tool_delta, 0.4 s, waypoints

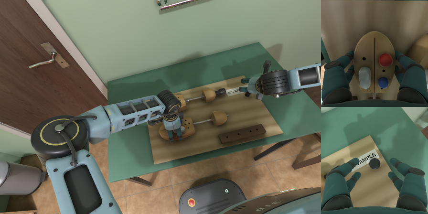R 325 585 421, 17 82 55, 96 0 -30, 65, tips 19 -41 131, 19 41 131, -19 41 131, -19 -42 131. L -41 639 269, 0 100 0, -20 0 98, 79, tips 19 47 131, 19 -48 132, -19 -50 131, -19 51 131. Base. Camera 677, -13 85 52, 99 15 0

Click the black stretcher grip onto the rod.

R481499527500500500487t500508500i500492500m500492500r500508500 L500500500500500500485t500485501i500522499m500527500r500473500 B500500500
